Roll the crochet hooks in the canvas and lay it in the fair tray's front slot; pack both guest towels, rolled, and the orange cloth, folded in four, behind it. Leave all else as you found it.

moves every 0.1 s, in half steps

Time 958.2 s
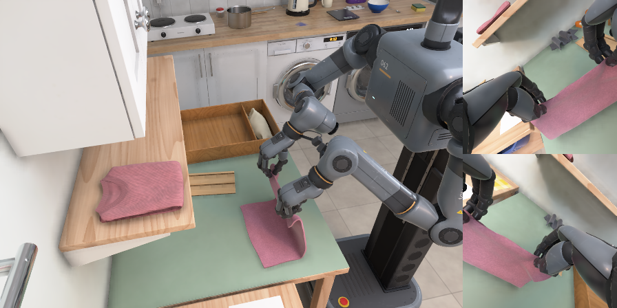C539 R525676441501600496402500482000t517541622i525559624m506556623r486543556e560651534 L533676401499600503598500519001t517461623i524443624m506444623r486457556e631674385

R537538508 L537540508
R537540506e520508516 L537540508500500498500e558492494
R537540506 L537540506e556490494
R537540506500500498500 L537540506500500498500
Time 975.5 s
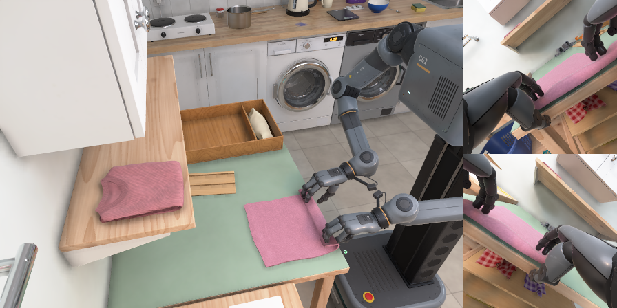C539 R562715446454588488414452483044t516516623i526577625m506577625r487541567e605661543 L569715406452588495586548516044t516483623i526423625m506423624r487460566e699665402

R500502500500500502500t501505500i500497500m500498500r500500499 L498498498498500504500t501496500i500502500e500500498
R502502500499500508500t500502500i500498500r500499500 L502500500497500510500t500498500e506496517
R506502501497500512500t500504500i500498500m500498500r500499499 L506502501497500512500t500498500
R508502501497500514500t500501500m500498500r500499500 L508504503499500512500t500494499i500503500m500503500r500500498e509496493
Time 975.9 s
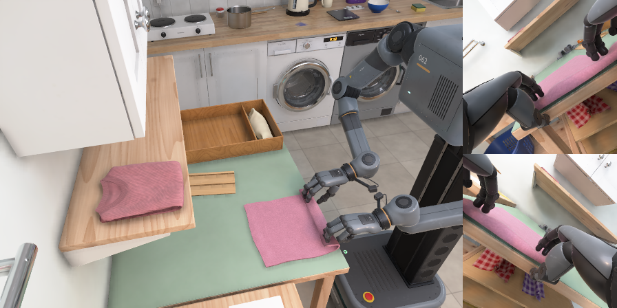C539 R562715446449585487416448483039t517519624i526575625m506576625r487540567e606662543 L570715406447585493583553516040t517481623i526425625m506424624r487460566e700664403

R508502501497500512500t500503500i500497500 L508504503499502512500t500501500i500500501m500500501r500500501e504496459
R506502501497500512500t500501500m500498500 L508504501497502512500t500497500i500502500m500501500r500499500e497492430
R506502501497500512500t500503500r500501500 L506502499497500512500t500501501m500502501r500500501e491490429
R508502501497500514500t500507499i500496499m500496499r500501498 L506502501499500512500t500498500i500503499m500502500
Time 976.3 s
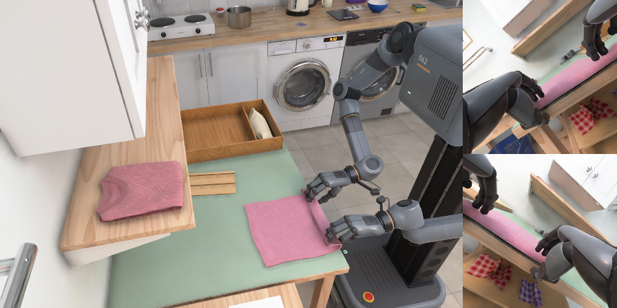C539 R564715446440579485423438485034t517522624i526572625m506573625r487540566e607663542 L571715406439578492577562515036t517478624i526427625m506426625r487460567e700662392

R508502501496500517500t500501500i500498500m500499500r500501500 L508502503498500516500t500494499i500505499m500504499r500500498
R510504501496500519500t500504499i500496499m500497499r500500499 L508502503496500521500t500498500i500503500m500504500r500500501
R510504501496500521500t500499500i500501500m500500501r500500501 L508502501496500523500t500498500i500501500m500502500r500501500
R508504501496500523500t500503500i500498500m500498500r500499500 L508502501496502523500t500501500m500501500r500500501
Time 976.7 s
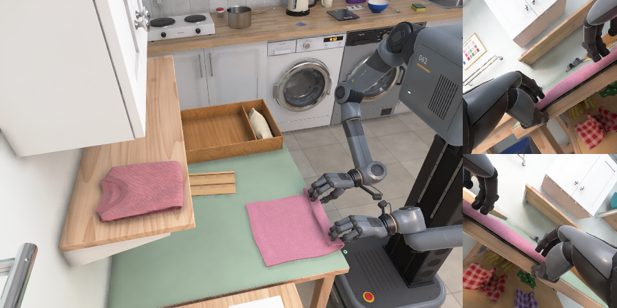C539 R565715447429568483433427487029t517525623i526570624m506571625r487541566e608664540 L573715407427568490567573513029t517475623i526430624m506429625r487460567e696661381

R506504501496500523500t500499500r500500501 L508504503496502521500t500499500m500501500
R508504503496500521500t500501500i500499500 L506504503496500521500t500495499i500502500m500503499r500499499
R506502503496500521500t500505499i500497499m500496499r500500499 L506502501494500521500t500498500i500503500m500504500r500500501
R504502502496500521500t500503501i500495500m500495500r500500501 L504502502496500521500t500498500i500501500m500502500r500500499
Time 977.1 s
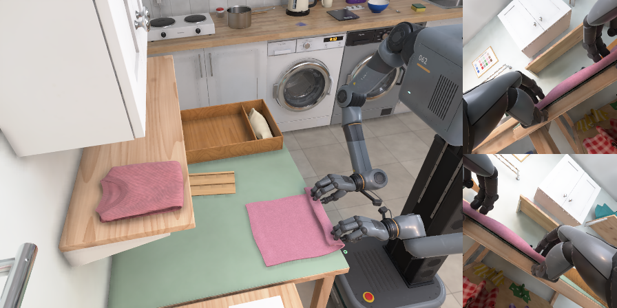C539 R566715447419555481446416489023t517528623i525567624m506568624r487540566e610666536 L574715407417555488554584509024t517473623i525432624m506432624r487460567e692662378

R502502500497500512500i500496500 L502502502497500512500t500501501i500501501r500500501
Rt500502501i500497501m500496501r500500501 Lt500498500i499506500m500504500
Rt500504500i500496500m500495500 Lt500497500i499507500
Rt500505500i500495500m500494500 Lt500496500i499506500m500505500
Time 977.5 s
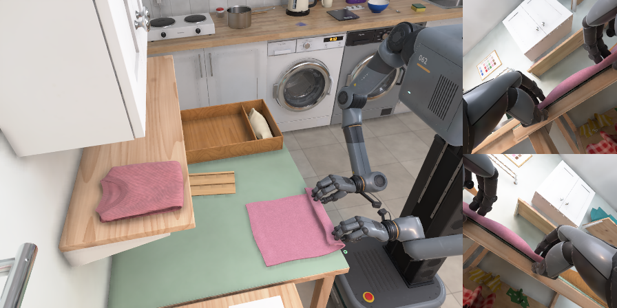C539 R567715447417552480449415490015t517531624i525563625m506564625r487540567e610667535 L574715407415552488551586509018t517471623i525437625m506436624r487459567e690663378

R500498500t500505500i499494500m500494500 L500498498t500497500i500505500m500505500
Rt500505500i499494500m500494500 L498498498502500498500t500497500i499506500m500505500
Rt500506500i499493500m500493499 Lt500496500i499507499m500505500
Rt500507499i499492499m500492498 Lt500495500i499507499m500505500
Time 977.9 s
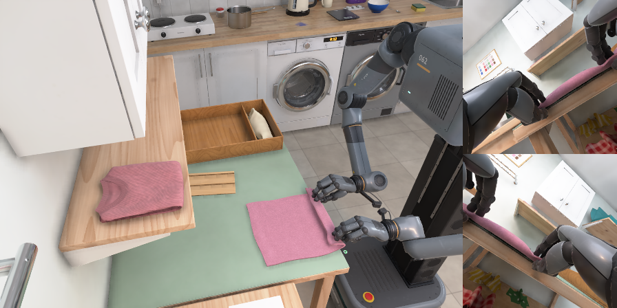C539 R567715447417552480449415490008t517535625i524558626m506559626r487540567e610667535 L574715407416552488552585510012t517469624i525441625m506440625r487459567e691663378

Rt500508499i499491499m500492498 Lt500495500i499508499m500506500
R498502500t500505498i500495498m500496498 Lt500493499i500503499m500506499
R498502500t501511497i499492497m500493497r500500498 Lt501498499m500507499
Rt501517495i499490496m500491496r500500497 Lm500508499
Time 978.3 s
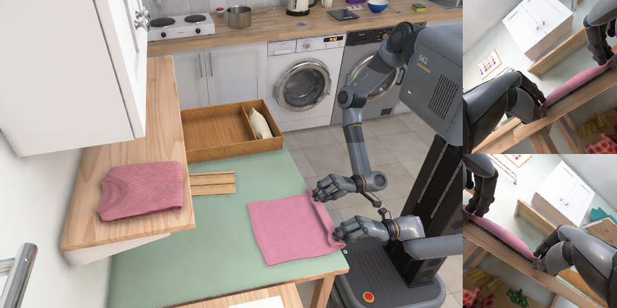C539 R567715447417552480449414490005t517536624i524556626m506558626r487540566e610667535 L574715407416552488551585510008t516468624i524442625m506444626r487459567e691662378

Rt502519494i499488496m500490495r500500497 Lt501496499i500504499m500503498
Rr500500497 Lt501489498i499506499m500505497r500500498
Rr500500497 Lt502485496i499508497m500507495r500500497
Rm500490496r500500497 Lt502485496i499509497r500500497
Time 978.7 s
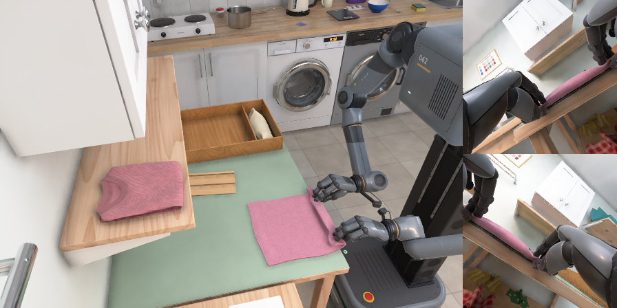C539 R567715447417552480449414490003t517537624i524556626m506557626r487540562e610667535 L574715407416552488551585509002t517464623i524445625m506444625r487459565e691662378

Rr500500497 Lt502487496m500508496r500500497
R500500500500500500500r500500497 Lr500500497
Lr500500497
Rr500501498 Lr500500497
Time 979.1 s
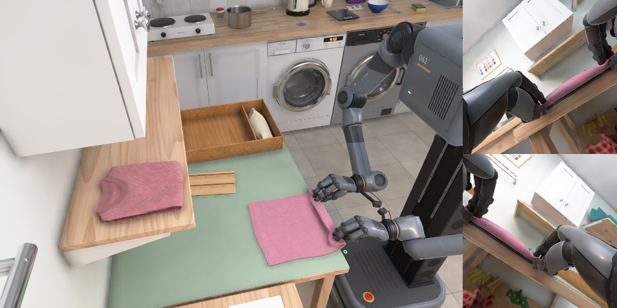C539 R567714447417552480449414490003t517537624i524556626m506557626r487540559e610667535 L574715407416552488551585509002t517463623i524445625m506444625r487459561e691663378

Rr500501498 Lr500500497
hold
R498504500500500502500t501514495i499491496m500493496r500500501 L502504500498500502500t501490497i500506498m500506497
R498506502499500506500t501509497i499494497m500494497r500499505 L502504500499500508500t501495499i500503499m500503498r500500504
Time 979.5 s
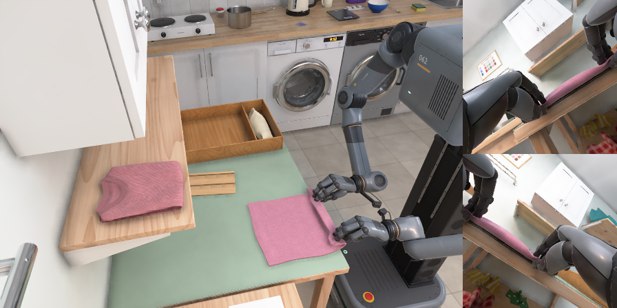C539 R567715447416550480451414490003t517537624i524557626m506557626r487541558e610667535 L574715407415550488550586509002t517463623i524444625m506444625r487459559e690663378

R500506502499500508500t500499499i500502499m500502499r500499508 L502504500499498510500t500505500i501494499m500495499r500501506
R500504500499502508500t500497499i500503499m500502499r500499508 L500502500497498510500t500506501i501493500m500495500r500500506
R496502500500502498500t500497499i500504499m500503499 L496500498500500498500t500506500i501494499m500494499r500500504
R492498499504500481500r500500502 L492498499504500481500i500497500m500498500
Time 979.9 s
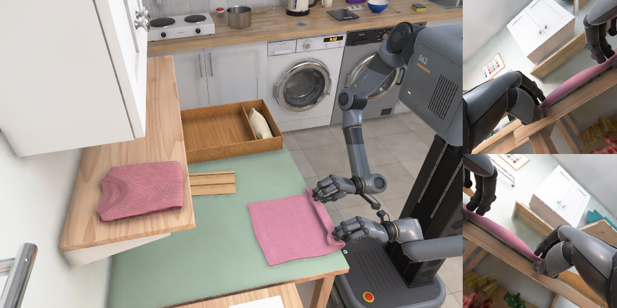C539 R566715447415550481451413491011t517533623i525561625m506560625r487540567e610667533 L574715407414549487549587509014t517469624i525437624m506438624r487460566e689663378

R490496499505500473500t500495499i501506499m500506499 L492496499505500473500t500505500i500495500m500495500
R488496499505500471500t500497500 L490494499505500473500t500502500i500497500m500497500
R492498499505500475500t500494501i501508500m500509500 L492498499505500475500t500506500i500495500m500494500
R496502498504500479500t500497501i500503501 L496502498504500479500t500501500i500499500m500498500
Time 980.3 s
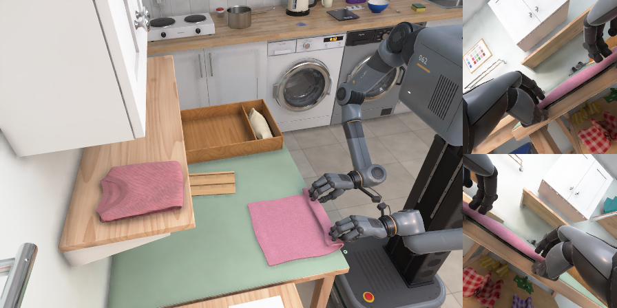C539 R565715447427566483435425487023t517528624i525568624m506568624r487540567e609665539 L572715407425566489564575512024t517473624i525433624m506433624r487460566e693662379

R496504500502500482500t500493500i500505500m500507500 L498504498504500481500t500505500i500495500m500495500
R498504500502500482500t500498499i500500501m500499500 L498504500504500481500t500501500i500499500m500499500e517500526
R500504500502500496500t500497500i500501501m500499501 L500506500499500494500t500503500i500498500m500497500
R504506502497500514500t501500500m500500501 L504506502495500515500t500501500m500499500
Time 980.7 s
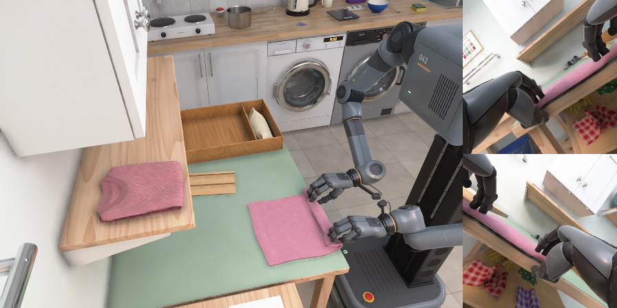C539 R565716447431571484430429487030t516524623i526570625m506571625r487540567e610665540 L573716407430571490569571513030t517476624i526430625m506430624r487460566e696661382

R506508501497500524500i500499499m500498500 L506506501495500525500i500501500
R510506499495500527500t500501500i500497499 L510506501497500526500t500499500i500501500
R512506501495500527500t500502500i500495499e500510476 L510506503497500526500t500497500m500501500
R514504503495500527500t499500500i500499500 L512504503495500527500t500499500
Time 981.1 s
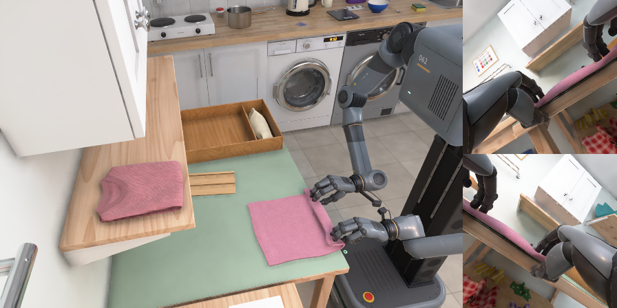C539 R566717447419555481446417489027t517525623i525569625m506570625r487540567e610667536 L574717407417555487554584510028t517475624i526430625m506430625r487460566e691662378

R512504503495500527500t500501500i500499500 L510504503495500527500t500499500
R508504501495500525500t500506499i500497499m500496499r500500498 L508504501495500525500t500495499i500503499m500502499r500500499
R506502499496500517500t500502500i500496500m500496500r500501500 L506502501496500517500t500497500i500503500m500503500r500500501
Rt500503500i500496500m500495500 Lt500496500i499505500m500506500r500500501
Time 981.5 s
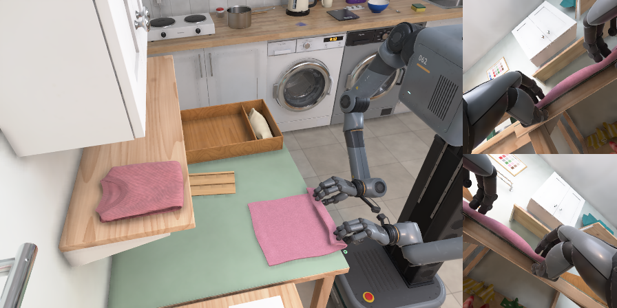C539 R568717447411542480459409493021t517528623i525566625m506567625r487540566e612669531 L576717407410541486540591507023t517471623i525432624m506432624r487460567e687665379

R502500502502500500500t500502500i500496500m500495500r500500501 L502498502i499509500m500509500
R502498502502500498500t500503500i500495500m500494500 L502498502502500496500t500497500i500505500m500505500
R502498502500500496500t500503500i500495500m500494499 L502498500t500496500i500505500m500505500
R500498500500500496500t500503500i500495500m500494499 Li499505500m500505500
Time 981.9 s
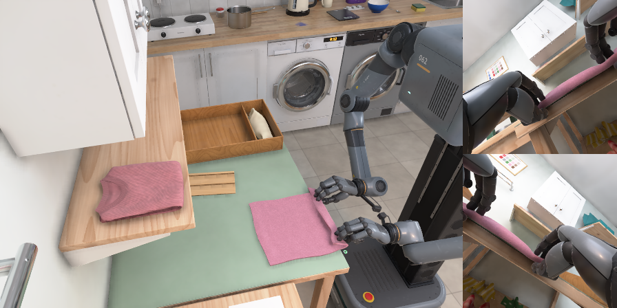C539 R568716448412543480457410492014t517531623i525562625m506562625r487540567e612669532 L576716407411543486542591508014t517468624i525438625m506439625r487460567e688664378

Rt500503501i499494500m500494500 L500498500500500498500t500496500i499506500m500505500
Rt500504501i499494500m500494500 Lt500495500i499507500m500506500
R500500500t500505500i499493499m500494499 Lt500494500i499508499m500507499
Rt500508499i499491499m500497499 Lt500493500i499510499m500507499
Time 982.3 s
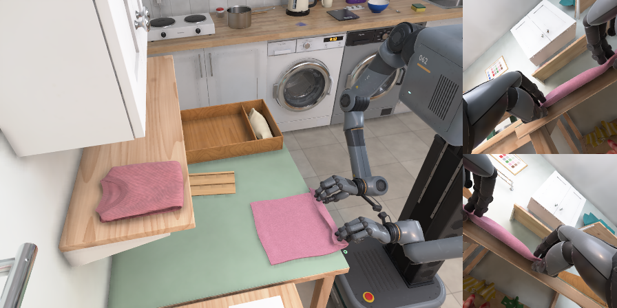C539 R569716448412543480457410492009t517532625i524558626m506559626r487540567e612668532 L576716407411543486542590508007t516466624i524442626m506443626r487460567e688664378

Rt500509499i499491499 Lt501492499i499510498m500508498
Rt500508498i500495498m500495498 Lt501491499i499509498m500508499
Rt501514496i499492497m500491497r500500498 Lt501492498m500505498r500500499
Rt502519494i499489496m500488496r500500497 L498504498t502486496i499510497m500508496r500500497
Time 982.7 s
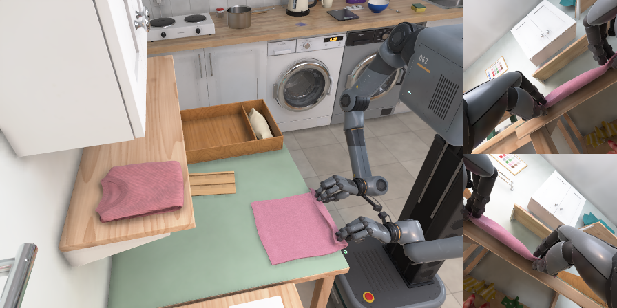C539 R569716448412543480457410492006t517535625i524557626m506557626r487540566e612668532 L576716407411543486542590508002t516464625i524446626m506445627r487460566e688664378

Ri499488496r500500497 Lt502481493i499513495m500511494
Rr500500497 Lr500500497
Rr500500497 Lr500500497
R496502500502500496500t502518494r500500497 L498502498502500496500r500500497
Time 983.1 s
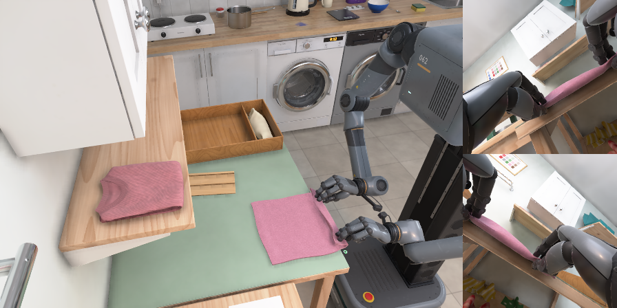C539 R569716448412544480457410492005t517535625i524557626m506556626r487540562e612668532 L576716407411543486542590508001t516463624i524446626m506445626r487460562e688664378

R496500500503500494500r500500497 L498500498501500492500r500500497
R494496501503500490500r500500497 L498496498501500488500r500500497
R494494501503500486500 L498492496503500486500e522488502
R496490498504500481500r500501498 L498490496504500481500r500499498
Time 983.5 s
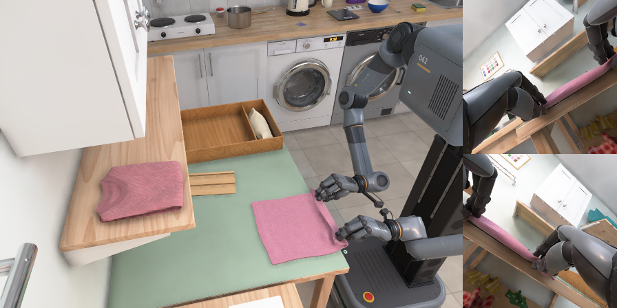C539 R569714447416551481449414490004t517535625i524557626m506555626r487540559e611667535 L576715407415551487550586509000t516463624i524446626m506446626r487460559e691662378

R496486498506500477500 L498486498506500477500r500499498
R494486501505500473500r500501499 L496484496505500473500
R494486501505500469500r500501499 L496486498505500469500r500499499
R494486499507500467500r500501499 L494486499506500465500
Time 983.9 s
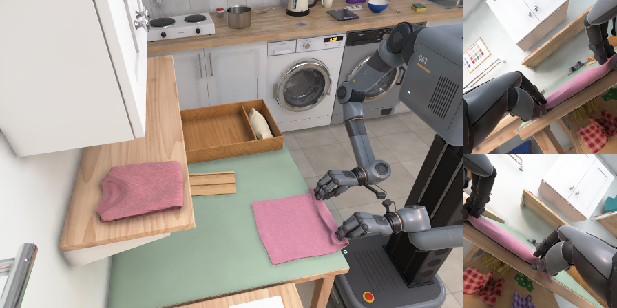C539 R568712447430569483432428487004t517535625i524556626m506555626r487542557e611665541 L576712407428569490568572513000t516463624i524447626m506446626r487458557e698659379

R492486499506500465500i499489496r500501499e490488521 L494488499508498465500r500499499
R492490501507500469500 L494490499507498469500r500499499
R492492501505500475500 L494492497503500476500
R494494499504500479500 L493488495502500482500e511506587
